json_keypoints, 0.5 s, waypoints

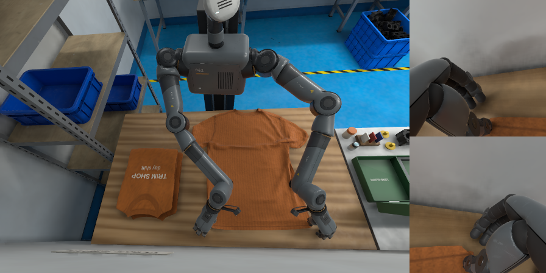R 732 9 24, 9 -6 -99, 84 -53 10, 26, tips 17 25 124, 25 67 124, 6 67 124, -14 67 121. L 688 478 22, 6 7 -100, -73 -68 -9, 24, tips 17 -26 124, 25 -67 125, 6 -67 124, -14 -67 121. Base. Camera 769 76 957, -47 -12 -87, -11 99 -8
{"right": {"points": [721.8, 15.8, 143.0, 712.8, 20.6, 21.3, 751.3, -3.6, 26.1], "thumb": [17.2, 25.1, 123.8], "index": [25.4, 67.4, 124.3], "middle": [5.6, 67.2, 124.5], "ring": [-14.4, 67.3, 120.9]}, "left": {"points": [680.3, 470.1, 141.4, 671.5, 462.9, 19.9, 703.9, 493.0, 23.8], "thumb": [16.9, -26.1, 123.8], "index": [25.3, -67.0, 124.6], "middle": [5.6, -67.3, 124.4], "ring": [-14.4, -67.3, 121.1]}, "base": [0.0, 0.0, 0.000]}

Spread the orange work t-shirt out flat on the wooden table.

{"right": {"points": [717.7, 14.0, 186.1, 709.4, 18.4, 64.4, 746.9, -5.1, 69.1], "thumb": [16.2, 26.1, 123.8], "index": [25.8, 67.6, 124.4], "middle": [5.6, 67.6, 124.5], "ring": [-14.3, 67.4, 120.8]}, "left": {"points": [675.0, 467.9, 186.3, 665.9, 460.5, 64.7, 699.3, 491.5, 68.9], "thumb": [16.9, -25.4, 123.8], "index": [25.3, -68.0, 124.6], "middle": [5.6, -68.6, 124.4], "ring": [-14.8, -67.8, 120.8]}, "base": [0.5, 0.0, 0.000]}
